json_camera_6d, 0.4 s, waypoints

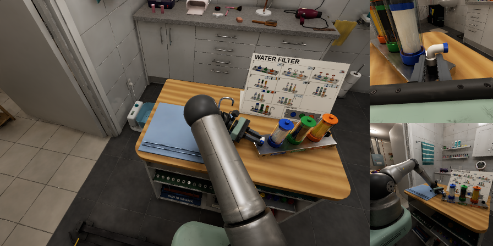R 330 74 792, 84 47 -27, -54 65 -54, 19. Base. Camera 713, 0 -64 -77
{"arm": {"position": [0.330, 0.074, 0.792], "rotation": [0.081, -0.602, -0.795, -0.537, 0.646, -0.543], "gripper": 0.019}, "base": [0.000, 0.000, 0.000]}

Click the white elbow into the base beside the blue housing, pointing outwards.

{"arm": {"position": [0.330, 0.075, 0.794], "rotation": [0.081, -0.605, -0.792, -0.536, 0.644, -0.546], "gripper": 0.032}, "base": [0.000, -0.001, 0.000]}
